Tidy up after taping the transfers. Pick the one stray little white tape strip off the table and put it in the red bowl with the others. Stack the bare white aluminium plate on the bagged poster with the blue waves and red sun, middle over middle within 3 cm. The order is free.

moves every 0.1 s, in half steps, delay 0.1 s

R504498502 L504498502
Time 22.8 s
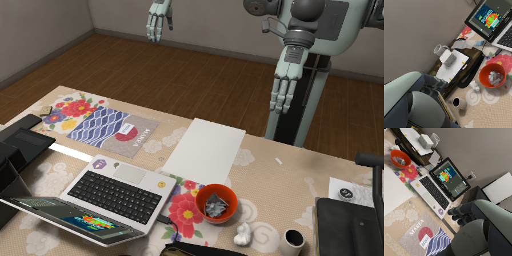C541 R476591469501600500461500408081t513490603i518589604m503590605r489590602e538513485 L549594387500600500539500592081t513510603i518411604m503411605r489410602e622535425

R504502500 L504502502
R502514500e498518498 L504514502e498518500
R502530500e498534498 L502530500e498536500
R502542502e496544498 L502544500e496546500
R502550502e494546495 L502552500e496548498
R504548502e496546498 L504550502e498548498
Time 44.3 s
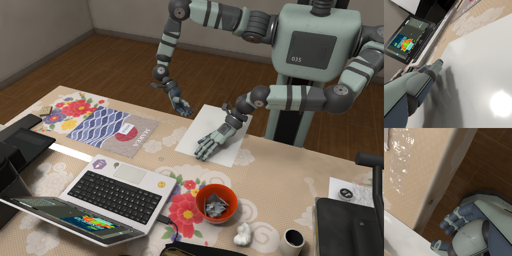C541 R494673476571500429500600500020t513523605i518556605m503555605r490556602e488585518 L517681424486598489575518563025t547413562i523379580m504371583r485378581e607623423

Li500501502r501501502
R506498495 L504496500i500501502m500504506
R517498485 L502486498
R528498476 L503470490i500501501m500505506r500500499
R537498467 L507452485m500504505r500498498e503486492
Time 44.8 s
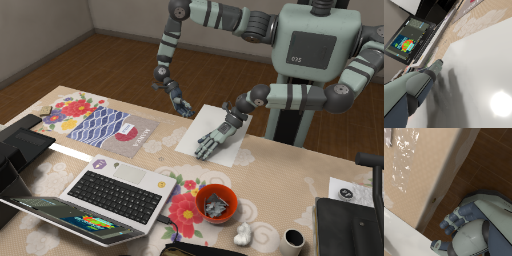C541 R496673474571500429500600500020t513523605i518556605m503555605r490556602e488585517 L517679424486598489576518563024t547413562i522380582m504373588r486379583e607623423

R541498461 L528444476i500500499m500498499
R541498461 L555450469500498500500m500496496r500499498
R537498467 L580458463r500499498
R528498476 L596464458e573498450
R517498487t500504500i500497500m500497500r500496500 L602464457r499498498
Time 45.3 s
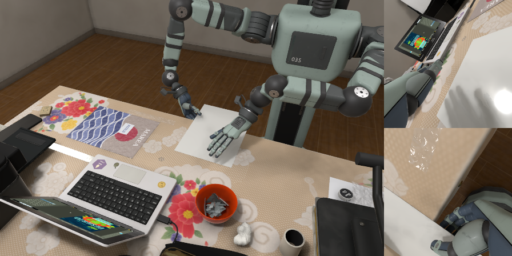C541 R505673464571500429500600500020t513523605i518556605m503555605r490556602e489582510 L529667416486598489575518564024t547413562i522380581m504372587r486379584e615620415

Rt500505500i500495500m500495500r500495500 L602466457e582474455
Rt500505500i500495500m500495500r500495500 L600466459500498498500e582444455
Rt500505500i500495500m500495500r500494500 L602466459r500498498e590422458
Rt500505500i500495500m500495500r500495500 L602466459e597420466
Rt500505500i500495500m500495500r500494500 L600468459502498500500e602444477
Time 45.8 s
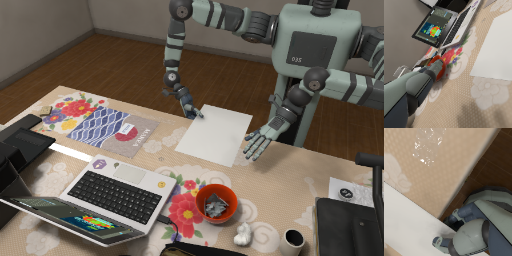C541 R506673463571500429500600500009t513529605i518550605m503549605r490550602e489582509 L555658404487598488575518564025t547413562i522380581m504372586r485377581e638610403

Rt500505500i500494500m500495500r500494500 L598468458e606472487
Rt500505500i500494500m500495500r500495500 L600466457e613488498
Ri500496500m500499500 L602464457500498500500e612490506
Rt501510496i499494497m500498498r500497499 L602466457e615490518
Rt503524488i499487493m500494496r501495498 L587470463e593494518
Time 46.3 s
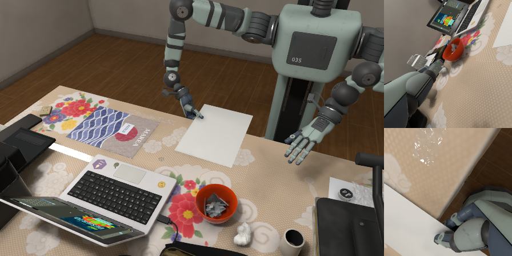C541 R506673463571500429500600500000t513533605i518544606m503545606r489544603e489582509 L581649393486598489573518566025t547413562i522380581m504372586r485377581e667601401

Rt505534479i498481489m501490494r501493497 L565478473
L537490485
Rt504533479i495481489m501490495r501493497 L515494493
Ri497480489
hold
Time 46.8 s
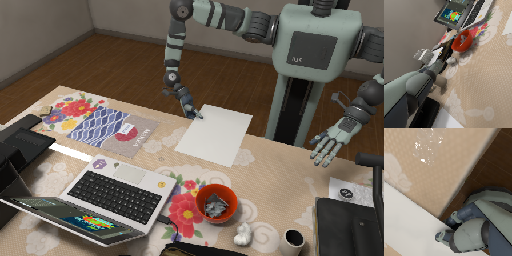C541 R506673463571500429500600500000t513536604i518543605m506544605r489543603e489582509 L593645388487598489574517565025t547413562i522380581m504372586r485377581e684600405

hold
R502492502498502500500
R502484502492504497500
R502472504484504497500r502492496
R500462504478504496500
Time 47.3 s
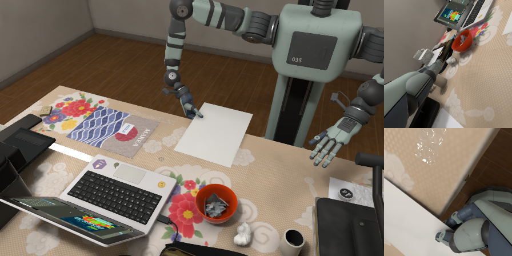C541 R506671463570497428501600496000t513536604i517543605m506543605r489542603e489582510 L593646388487598489573517566025t547413562i522380581m504372586r485377581e683600405

R497454506476506496500
R494454505474508496500m498490494r500497498
R480458504478512496500
R464462503484516499500i498478488r500501500
R442470501492522499500
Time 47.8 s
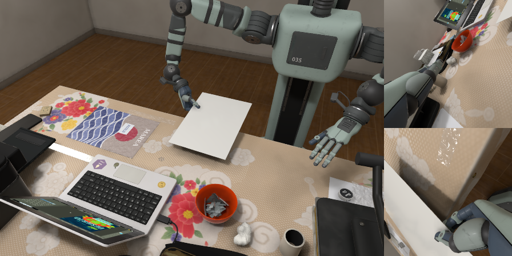C541 R502660464563480425502597476000t515536604i517544605m507543605r490538600e489582519 L593645388487598489573517566025t547413562i522380581m504372586r485377581e683600405

R428476498498526502500
R418478497502530502500
R414478497502530502500
R416480499502530502500m497488494
R418480499502530502500
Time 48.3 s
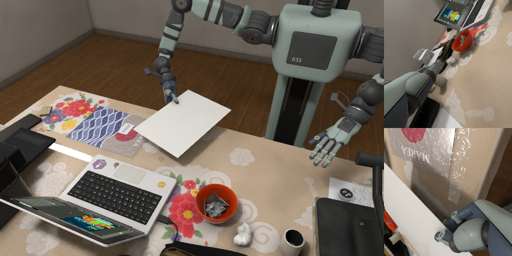C541 R481654463544481412495597477000t515536604i518544605m507543605r490540601e490581525 L593646388487598489573517566025t547413562i522380581m504372586r485377581e683600405

R424480497504530500500
R430480498504532500500e501490488
R446482499504534500500e504480478
R462486501506534501500
R474488502508536499500
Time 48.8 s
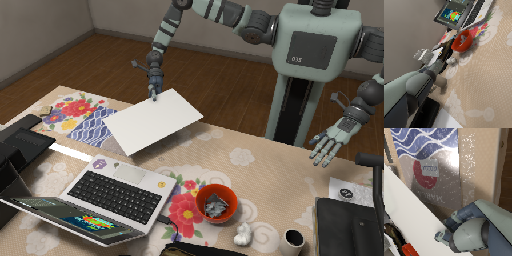C541 R462651462517486402489598484000t514536604i518544605m505543605r490540601e491578524 L593646388487599489573517566025t547413562i522380581m504372586r485377581e683600405

R478488502508538497500
R480488502508538497500m499490494r500500501
R480486500508538499500
R480488500508538499500e520464458
R480488500508538499500m502493496r500498499e521468448
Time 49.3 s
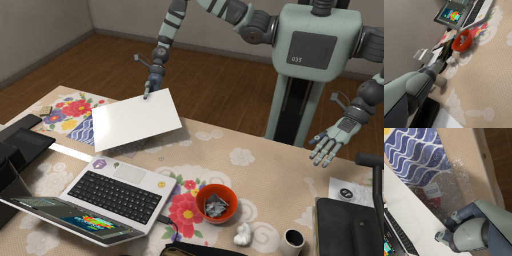C541 R454648462483495402487599497000t514536604i518544605m502542604r490540602e495567519 L593646388487599489573517566025t547413562i522380581m504372586r485377581e683600405

R480488498508538497500m502495497e524468452
R478486498508538497500
R478486500508538499500m500492495
R478488498508538499500
R480492498508536497500
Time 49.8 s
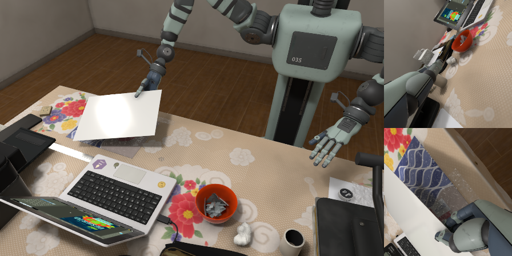C541 R447647463451504413491599509000t514536604i518544606m502542604r490540601e502558507 L593645388487598489573517566025t547413562i522380581m504372586r485377581e683600405

R482496498508532495500t503533479m502494497r500499500
R488510499509524493500
R492522499507514491500e500508480
R498532502507506489500e489516491
R500538502507502489500
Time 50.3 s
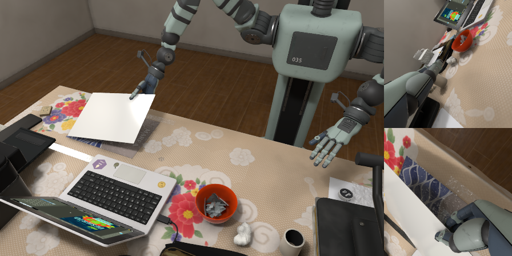C541 R442650462434514426501598518000t514536604i518544606m503542604r490540602e507555498 L593646388487598489573517566025t547413562i522380581m504372586r485377581e683600405

R502540502507502489500
R502540500507502487500t502533479m501492496r501497499
R502540500507502487500
R502538500505500486500
R502528502505500490500
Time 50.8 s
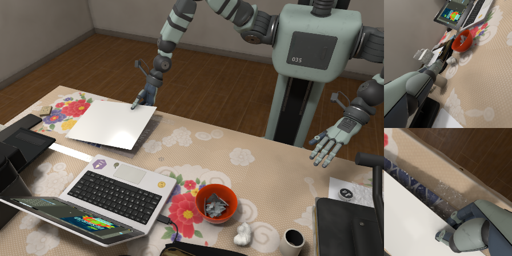C541 R442662462435527429513596525000t514536604i518544605m503543605r490541603e503561495 L593646388487598489573517566025t547413562i522380581m504372586r485377581e683600405

R502516502503500494500
hold
R502500502500500498500t502531480i497477487r501495497
hold
hold
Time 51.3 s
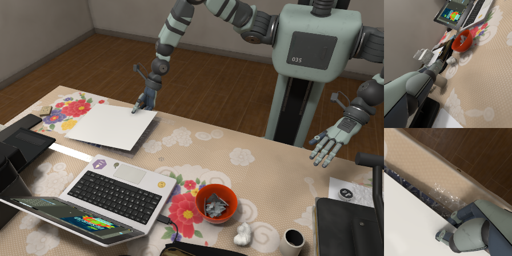C541 R442665462437531429517595526000t514537604i518544606m503543605r490541603e501564495 L593646388487598489573517566025t547413562i522380581m504372586r485377581e683600405

Rt501525487i498482491m501494497r500496498
Rt500509497i499494498m500498499r500499500
Rt500499500i501500500m500501500r500501500
Ri501501500
Rt500500499
Rt500500499i500501499m500501499r501500499
